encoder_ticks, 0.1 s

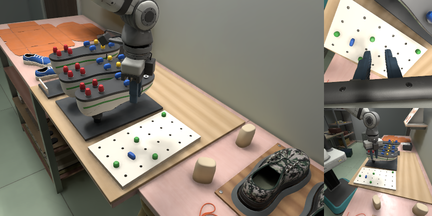R joints -16 29 94 0 58 50, 594 158 177, -1 0 -100, 56 83 0, 24. Torso joints 465. Camera 407 -384 558, 36 72 -59, 92 -39 9
1861,2376,3114,2052,2706,2619,24,465

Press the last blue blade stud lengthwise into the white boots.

1889,2376,3182,2044,2640,2704,24,465
